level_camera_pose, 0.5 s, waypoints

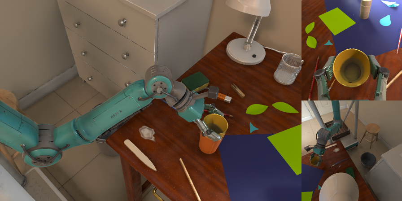R 199 657 444, 77 61 -20, -26 0 -97, 71. Camera 1534, 0 77 64, 100 0 0
R550664361577561480474500403071

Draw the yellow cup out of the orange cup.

R550664361577561480474500403066
